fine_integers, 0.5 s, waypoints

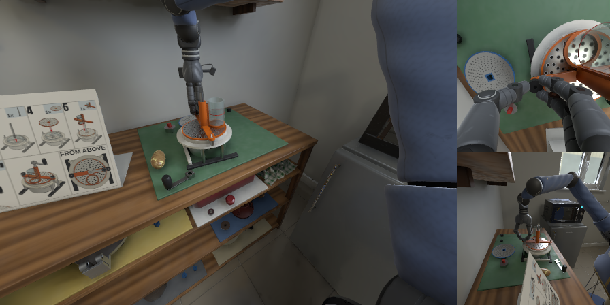R 775 -10 144, 0 2 -100, -100 5 0, 13, tips 0 -19 176, 15 18 178, -15 16 177. Base. Camera 142 -20 387, 78 -15 -61, -20 -98 0
77495,-1015,14351,-21608,22623,151,1314,0,-1872,17608,1517,1767,17762,-1517,1616,17734,0,0,0

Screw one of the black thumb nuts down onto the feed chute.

77295,-1325,14412,-8513,30166,77,41,0,324,16617,1517,89,17087,-1517,190,17146,2,-7,1
